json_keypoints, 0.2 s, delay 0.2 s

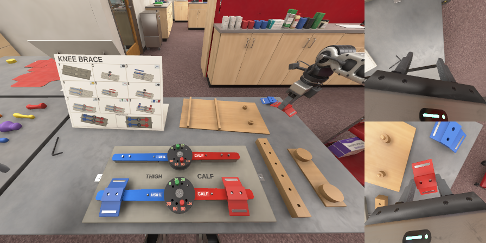R 545 -463 87, 13 1 -99, 49 -87 5, 51. L 202 440 149, 0 0 -100, -91 42 0, 62. Base. Head 0 47. Camera 120 0 431, 68 0 -73, 0 -100 0
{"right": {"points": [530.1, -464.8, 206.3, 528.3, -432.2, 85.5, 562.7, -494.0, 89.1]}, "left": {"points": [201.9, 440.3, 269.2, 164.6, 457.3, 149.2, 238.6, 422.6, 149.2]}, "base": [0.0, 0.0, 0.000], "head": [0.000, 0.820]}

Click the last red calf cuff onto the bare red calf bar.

{"right": {"points": [503.8, -413.1, 207.7, 479.1, -403.2, 86.8, 537.6, -419.8, 88.8]}, "left": {"points": [202.0, 440.3, 269.2, 164.7, 457.3, 149.3, 238.8, 422.5, 149.2]}}
